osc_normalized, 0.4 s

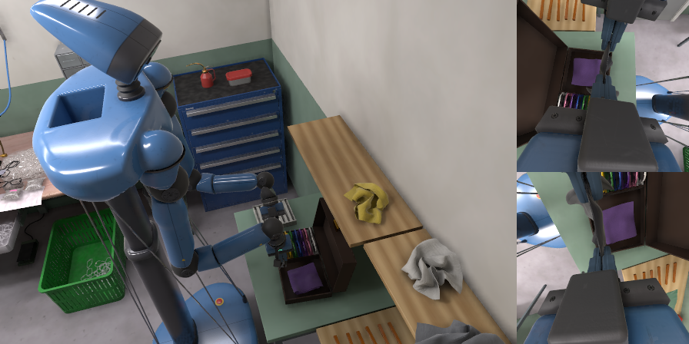R 398 -169 214, 15 14 -98, 98 -12 14, 6. L 410 -73 237, 2 -69 -72, -98 12 -14, 3. Base. Camera 201 -1064 1463, 12 75 -66, 97 -24 -9

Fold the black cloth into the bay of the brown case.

[0.037, -0.009, -0.007, -0.008, -0.025, 0.007, 0.95, 0.028, -0.016, -0.005, 0.014, -0.032, 0.013, 1.00, 0.000, 0.000, 0.000]
